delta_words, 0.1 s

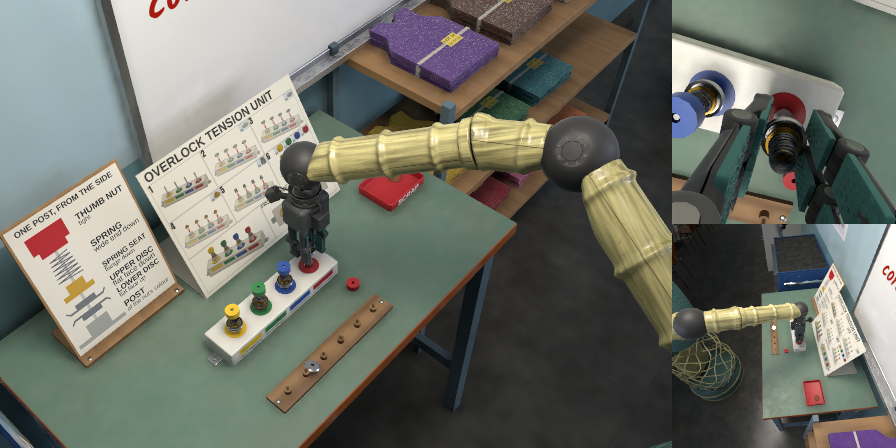R -69 1190 999, -1 100 0, 66 0 75, 29. Camera 1291, -1 75 67, 100 1 0

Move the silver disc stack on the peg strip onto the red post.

R down 8 close 3
